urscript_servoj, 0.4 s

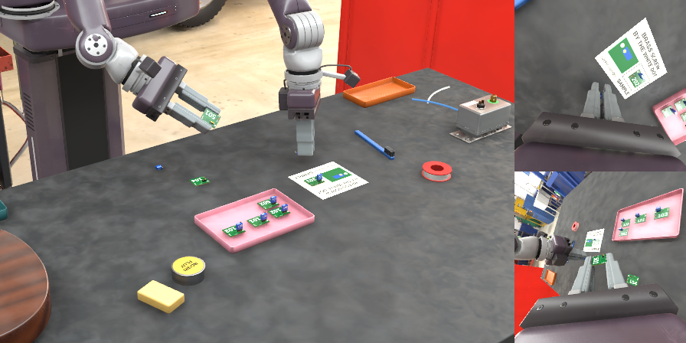R joints 9 22 54 75 105 45 73, 576 -114 992, 60 60 -54, 29 -79 -55, 24. L joints -11 63 16 48 -2 47 -128, 620 84 893, 11 0 -99, 63 -77 7, 9. Torso joints 760. Camera 1608 -882 1585, -67 57 -48, 64 77 2
servoj([0.1511, 0.3857, 0.9442, 1.3078, 1.8358, 0.7801, 1.2819]) # right
rq_move(190) # right
servoj([-0.1939, 1.1012, 0.2777, 0.8304, -0.0304, 0.8214, -2.2413]) # left
rq_move(231) # left
set_torso([0.760])

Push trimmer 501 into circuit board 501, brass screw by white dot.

servoj([-0.0159, 0.3742, 0.9969, 1.3278, 1.8954, 0.7918, 1.2128]) # right
rq_move(255) # right
servoj([-0.2494, 0.6252, 0.6236, 1.1352, -0.6210, 0.2506, -1.7720]) # left
rq_move(255) # left
